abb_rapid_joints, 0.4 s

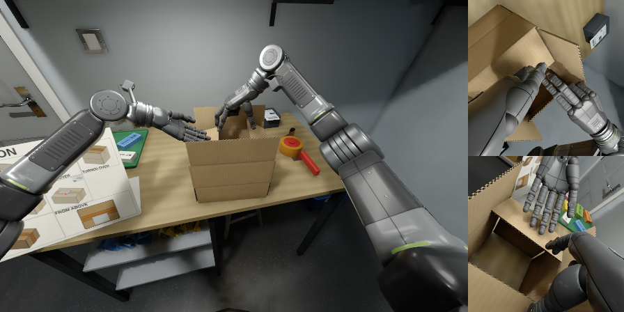R joints 85 25 -49 56 91 -94 -51, 596 -164 238, 0 -1 -100, 17 99 -1, 96, tips 17 -11 124, 23 106 124, 6 106 125, -10 40 66, -22 39 60. L joints 79 26 -60 81 111 -55 124, 565 -57 317, -2 -98 21, -26 21 94, 29, tips 55 -104 75, 27 -143 97, 7 -151 105, -16 -144 98, -40 -123 85. Torso joints 280. Base. Head -15 38. Camera 101 -22 558, 72 -20 -66, -25 -97 1
T_ROB_R: MoveAbsJ [85.3,25.4,-48.7,55.7,91.2,-94.2,-51.1], vmax, fine, tool0;
T_ROB_R: g_MoveTo 96.0;
T_ROB_R: Set_thumb [16.7,-10.9,123.5];
T_ROB_R: Set_index [23.4,105.9,124.2];
T_ROB_R: Set_middle [5.9,106.1,125.1];
T_ROB_R: Set_ring [-10.3,40.0,66.0];
T_ROB_R: Set_little [-21.8,39.0,59.9];
T_ROB_L: MoveAbsJ [78.5,26.3,-60.0,80.6,110.6,-54.7,124.5], vmax, fine, tool0;
T_ROB_L: g_MoveTo 28.7;
T_ROB_L: Set_thumb [55.5,-103.6,74.5];
T_ROB_L: Set_index [26.9,-143.4,97.0];
T_ROB_L: Set_middle [7.2,-151.2,104.8];
T_ROB_L: Set_ring [-16.3,-144.5,98.1];
T_ROB_L: Set_little [-39.8,-123.2,85.0];
Set_torso [279.6];
Set_base [0.0,0.0,0.0];
Set_head [-14.6,38.4];

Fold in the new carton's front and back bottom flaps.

T_ROB_R: MoveAbsJ [83.6,23.7,-49.1,55.3,90.6,-92.7,-52.5], vmax, fine, tool0;
T_ROB_R: g_MoveTo 86.8;
T_ROB_R: Set_thumb [13.3,-4.4,124.9];
T_ROB_R: Set_index [23.3,106.1,124.4];
T_ROB_R: Set_middle [6.2,106.8,125.5];
T_ROB_R: Set_ring [-10.4,40.1,66.0];
T_ROB_R: Set_little [-21.0,39.2,59.8];
T_ROB_L: MoveAbsJ [77.2,26.6,-60.7,82.8,109.4,-52.3,126.6], vmax, fine, tool0;
T_ROB_L: g_MoveTo 30.5;
T_ROB_L: Set_thumb [55.6,-103.1,74.3];
T_ROB_L: Set_index [26.9,-142.6,96.8];
T_ROB_L: Set_middle [-1.3,-157.2,97.0];
T_ROB_L: Set_ring [-18.3,-145.3,96.9];
T_ROB_L: Set_little [-40.5,-123.7,84.3];
Set_head [-14.6,38.5];
